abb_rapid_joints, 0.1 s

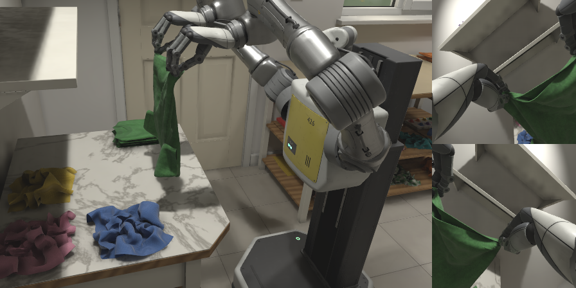R joints 119 71 -59 116 -112 90 -109, 545 -134 1169, 58 0 -82, 82 -1 58, 0, tips 19 52 131, 20 61 136, 6 55 133, -11 53 131. L joints 123 60 -63 111 -114 93 -104, 546 56 1173, 57 -1 -82, -82 1 -57, 0, tips 19 -51 130, 26 -65 136, 6 -58 134, -11 -56 131. Torso joints 475. Base. Camera 742 901 1457, -30 -82 -49, -95 31 5
T_ROB_R: MoveAbsJ [118.5,71.4,-59.4,115.9,-112.2,89.8,-109.3], vmax, fine, tool0;
T_ROB_R: g_MoveTo 0.0;
T_ROB_R: Set_thumb [19.1,52.4,131.0];
T_ROB_R: Set_index [19.6,60.9,136.2];
T_ROB_R: Set_middle [5.6,55.5,133.1];
T_ROB_R: Set_ring [-11.1,52.9,131.4];
T_ROB_L: MoveAbsJ [123.5,59.7,-62.7,111.1,-114.1,93.2,-103.7], vmax, fine, tool0;
T_ROB_L: g_MoveTo 0.0;
T_ROB_L: Set_thumb [18.9,-50.6,130.5];
T_ROB_L: Set_index [25.6,-64.5,135.5];
T_ROB_L: Set_middle [6.3,-58.1,133.9];
T_ROB_L: Set_ring [-11.4,-55.9,131.3];
Set_torso [475.2];
Set_base [0.0,0.0,0.0];

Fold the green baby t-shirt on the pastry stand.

T_ROB_R: Set_thumb [20.9,72.8,119.9];
T_ROB_R: Set_index [21.3,39.1,127.0];
T_ROB_R: Set_middle [5.7,50.7,130.5];
T_ROB_R: Set_ring [-11.1,52.8,131.4];
T_ROB_L: Set_thumb [20.9,-70.5,120.5];
T_ROB_L: Set_index [22.5,-45.8,128.0];
T_ROB_L: Set_middle [6.0,-51.1,130.5];
Set_base [0.0,0.1,0.0];
